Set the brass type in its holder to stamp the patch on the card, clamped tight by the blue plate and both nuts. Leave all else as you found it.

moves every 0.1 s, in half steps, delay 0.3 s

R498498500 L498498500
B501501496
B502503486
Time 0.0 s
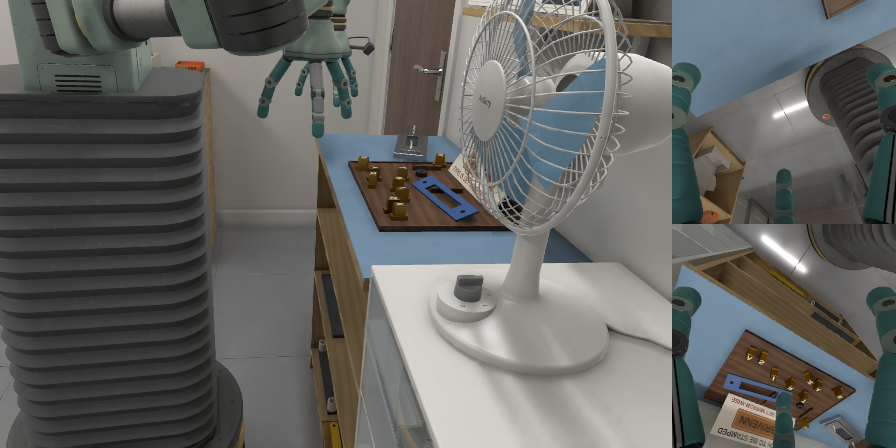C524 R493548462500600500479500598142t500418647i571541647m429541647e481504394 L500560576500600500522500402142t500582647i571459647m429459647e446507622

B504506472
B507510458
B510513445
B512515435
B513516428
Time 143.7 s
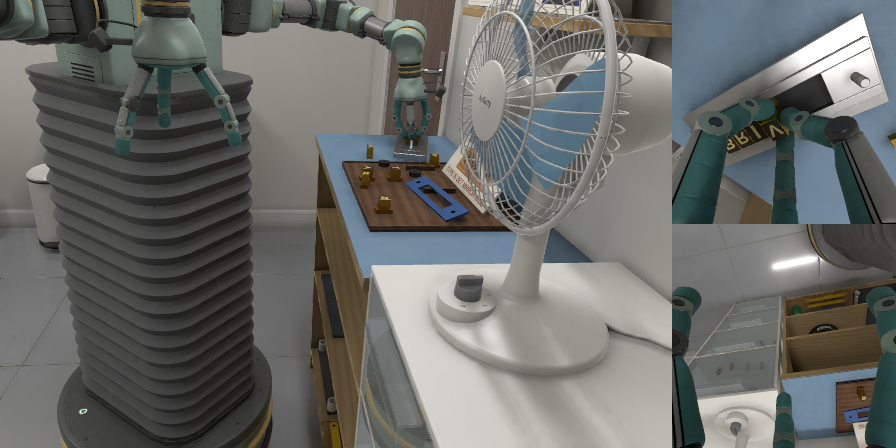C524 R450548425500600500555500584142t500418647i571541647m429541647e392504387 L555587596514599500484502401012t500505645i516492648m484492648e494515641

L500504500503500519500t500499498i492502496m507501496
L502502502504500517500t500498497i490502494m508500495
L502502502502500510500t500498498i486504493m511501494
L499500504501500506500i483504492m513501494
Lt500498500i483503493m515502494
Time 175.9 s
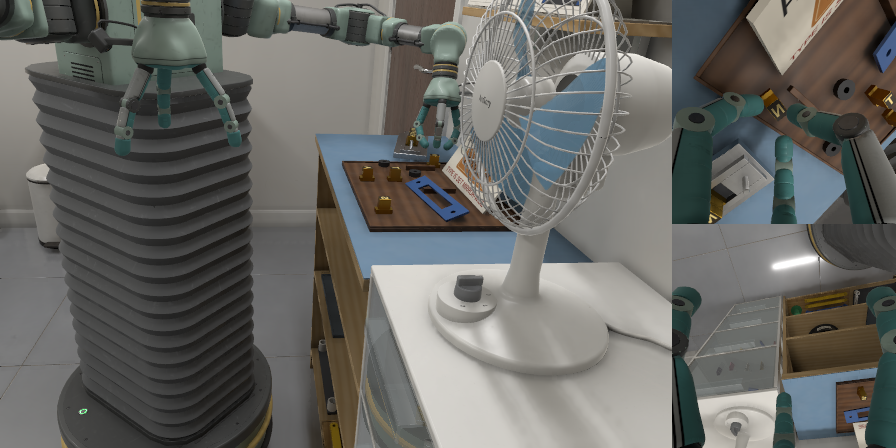C524 R450548425500600500555500584142t500418647i571541647m429541647e392504387 L565581556495594466486466407030t500512646i525486646m475486646e514523621

L496536487
L497522491
hold
hold
hold
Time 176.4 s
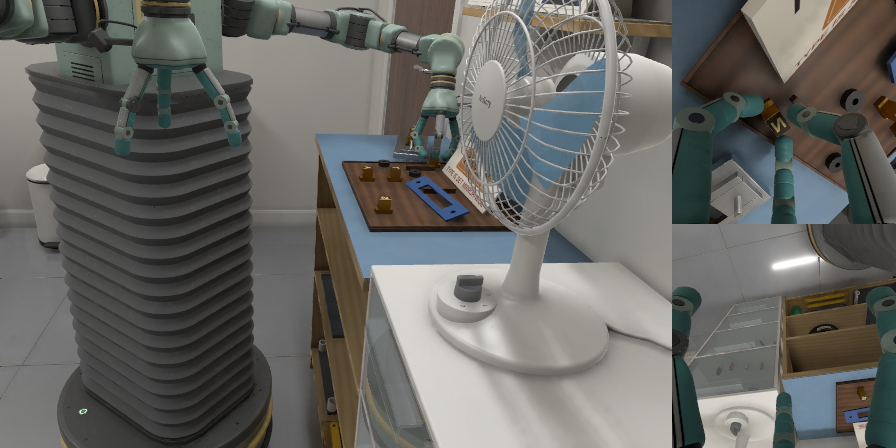C524 R450548425500600500555500584142t500418647i571541647m429541647e392504387 L564588554496594466489466407030t500512646i525486646m475486646e514525621

hold
hold
hold
L498496502
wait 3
Lt500493498i491505500m508505500
Li492505501m508505501
Li491505501m509505501
Lt500497500i494504500m507504500
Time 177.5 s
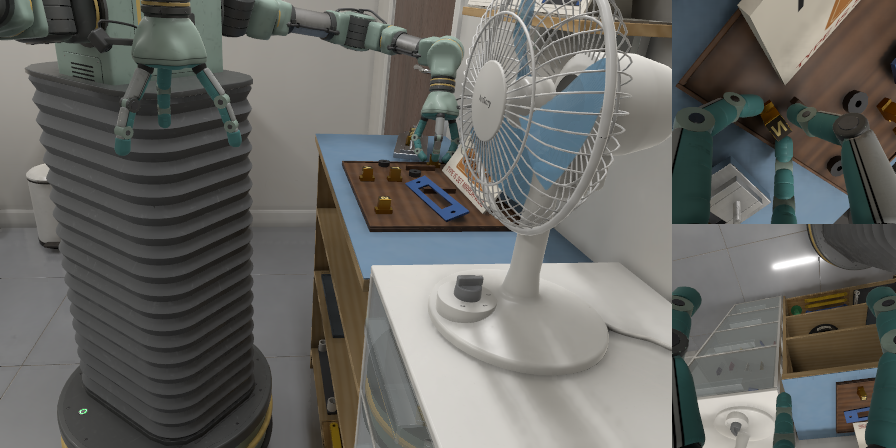C524 R450548425500600500555500584142t500418647i571541647m429541647e392504387 L564589554496594466489466407030t500512646i525486646m475486646e514526620

Lt500498500i493503499m507504499
Lt500497499i490504497m510505497
Lt500496498i487505495m513506495
Lt500495497i484506492m515506492
Li482506491m516505492
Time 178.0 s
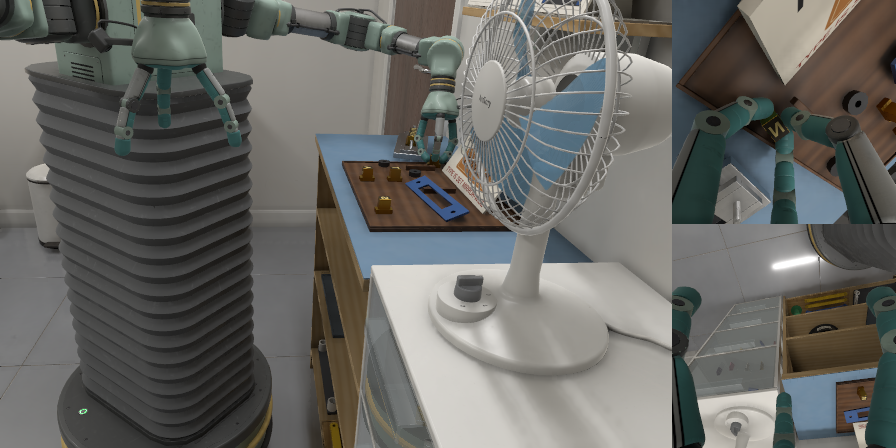C524 R450548425500600500555500584142t500418647i571541647m429541647e392504387 L564589554496594466489466407014t500506646i517491648m483491648e514526620

Lt500495497i481505491m517504492
hold
hold
L499476506
L497452518
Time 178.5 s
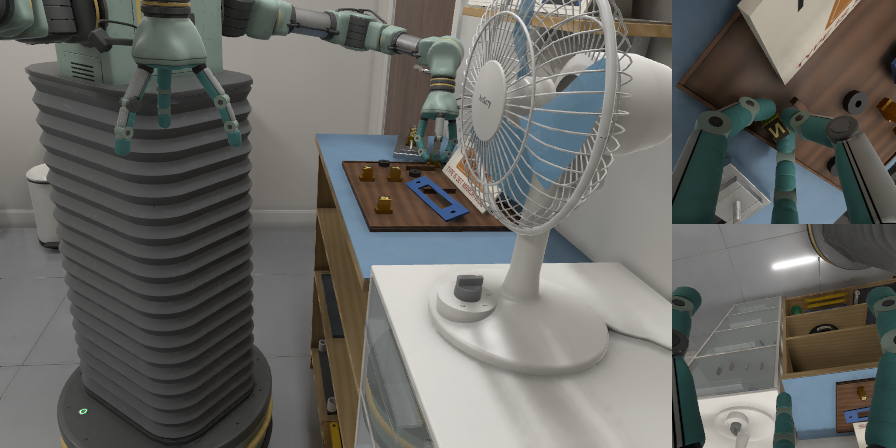C524 R450548425500600500555500584142t500418647i571541647m429541647e392504387 L564589554496594466489466407012t500505645i516492648m483493648e514526620

L492430539501500496500
L480426564503502492500
L466446594508504487500
L453472612511506483500
L449492614511506481500
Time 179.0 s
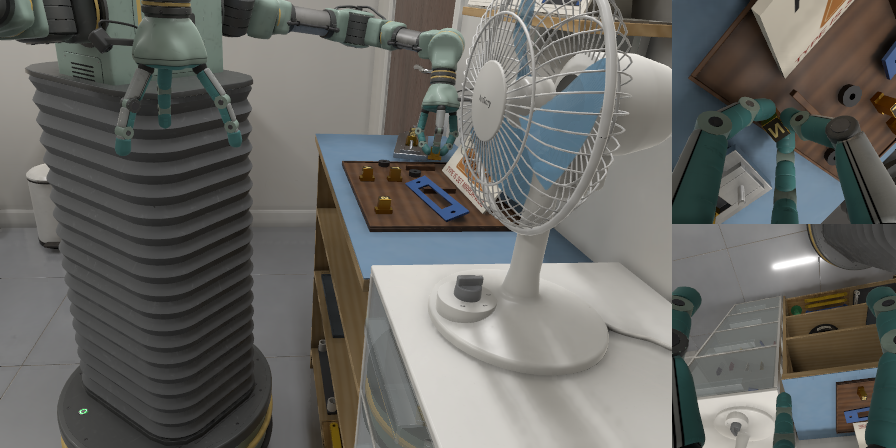C524 R450548425500600500555500584142t500418647i571541647m429541647e392504387 L564583556496594466489466407012t500505645i516492648m483493648e513523623

L453500598508506485500
L465500572506504489500
L477498547505502493500
L486498524
hold
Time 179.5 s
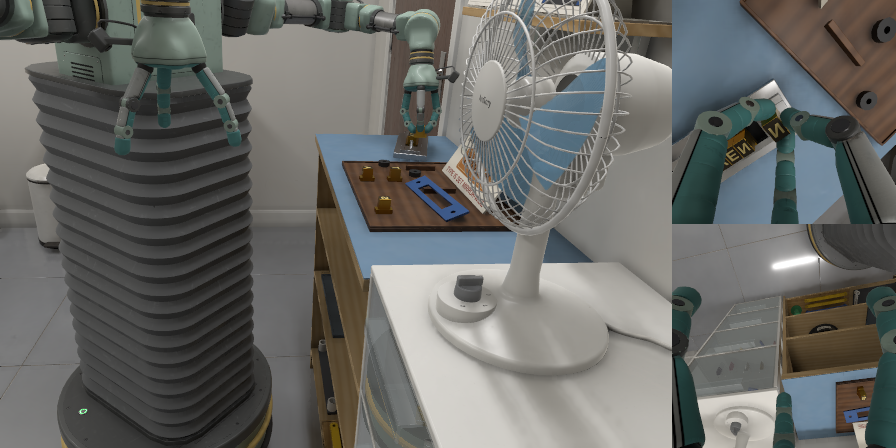C524 R449548425500600500555500584142t500418647i571541647m429541647e392504387 L557577576505596471483473405011t500505645i516492648m483493648e498516639

hold
hold
L498500502500502500500
L498504502500504500500
L498512502
L498518500500504498500
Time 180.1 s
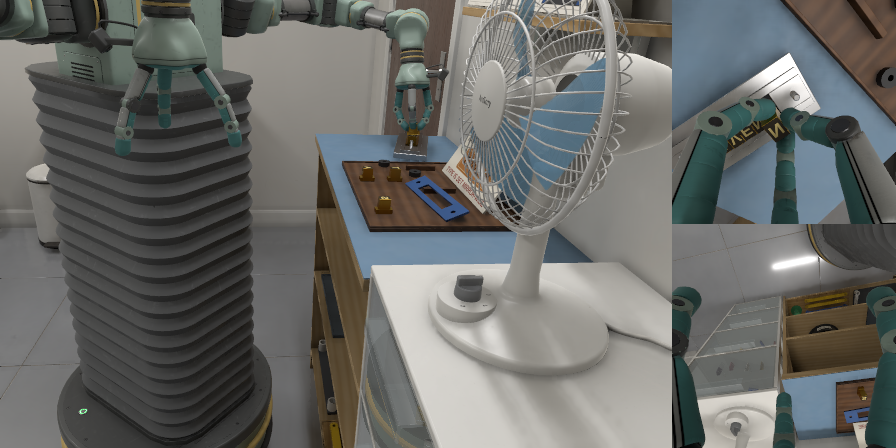C524 R450548425500600500555500584142t500418647i571541647m429541647e392504387 L554578584509596474481476405011t500505645i516492648m483493648e492513643

L498524500
L496522499
L498516502500500500500
L497508504
hold
